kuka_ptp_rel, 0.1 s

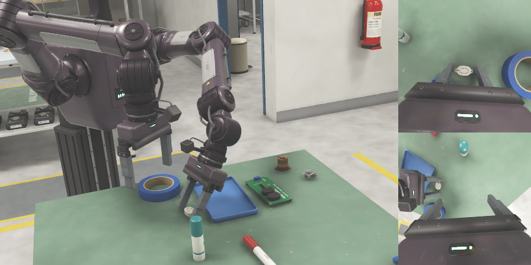R joints -31 142 28 92 -73 42 125, 506 -349 174, 0 0 -100, 0 -100 0, 110. L joints 104 -15 -127 56 -23 47 78, 506 -229 17, -22 -50 -84, -92 39 0, 55. Torso joints 640. Camera 1151 -1025 620, -56 74 -37, 82 57 -7

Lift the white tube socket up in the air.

L: PTP_REL {A1 -0.04, A2 -0.23, A3 -0.13, A4 -0.45, A5 0.02, A6 0.47, A7 -0.15}
L: GRIP(14.8)
